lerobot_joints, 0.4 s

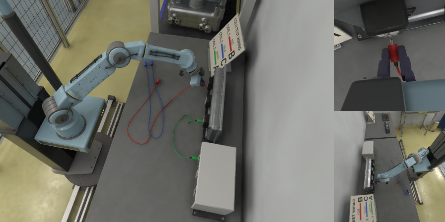R joints -43 57 -27 59 -4 44 18, 733 346 83, 55 0 -83, -1 -100 -1, 15. Torso joints 463. Base. Camera 684 -445 1061, -10 50 -86, 98 19 0
{"j1.pos": -43.1, "j2.pos": 56.7, "j3.pos": -26.8, "j4.pos": 59.4, "j5.pos": -4.4, "j6.pos": 44.1, "j7.pos": 18.5, "grip.pos": 21, "t1.pos": 462.7, "forward.pos": 0.0, "left.pos": 0.0, "turn_left.pos": 0.0}

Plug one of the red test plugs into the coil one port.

{"j1.pos": -41.1, "j2.pos": 59.2, "j3.pos": -26.3, "j4.pos": 53.7, "j5.pos": -4.9, "j6.pos": 47.3, "j7.pos": 17.0, "grip.pos": 0, "t1.pos": 462.7, "forward.pos": 0.0, "left.pos": -0.2, "turn_left.pos": 0.0}
